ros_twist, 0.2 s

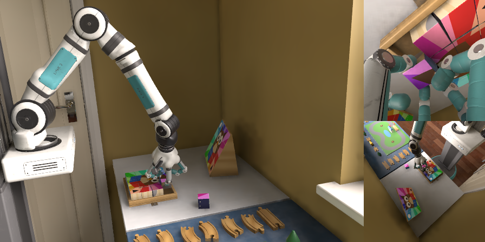R 486 16 72, -1 38 -93, 1 93 38, 36, tips 0 -32 147, 26 -8 108, 13 19 147, -13 19 147, -25 -8 108. Base. Camera 258 -1185 631, 24 93 -27, 96 -26 -6

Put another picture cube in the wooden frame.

twist: {linear: {x: -0.006, y: 0.003, z: -0.040}, angular: {x: 0.00, y: 0.00, z: 0.00}}
gripper: {position: 0.022}
thumb: {thumb_x: 0.000, thumb_y: 0.000, thumb_z: 0.000}
index: {index_x: 0.000, index_y: 0.000, index_z: 0.000}
middle: {middle_x: 0.000, middle_y: 0.000, middle_z: 0.000}
ring: {ring_x: 0.000, ring_y: 0.000, ring_z: 0.000}
little: {little_x: 0.000, little_y: 0.000, little_z: 0.000}
cmd_vel: {linear: {x: 0.000, y: 0.000}, angular: {z: 0.00}}
